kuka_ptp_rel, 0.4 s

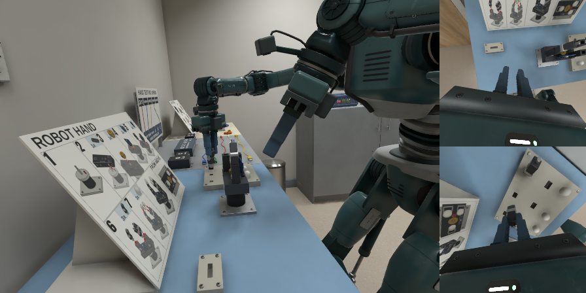R joints 81 30 -84 81 -98 90 99, 533 -146 111, 0 0 -100, -74 -67 0, 16. L joints 78 75 -71 132 -106 73 39, 425 247 205, 47 -17 -86, -34 -94 0, 18. Torso joints 386. Base. Camera 520 631 301, -2 -97 -22, -100 4 -8

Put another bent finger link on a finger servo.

R: PTP_REL {A1 3.63, A2 -6.25, A3 2.47, A4 0.75, A5 2.45, A6 5.18, A7 21.99}
R: GRIP(0.0)
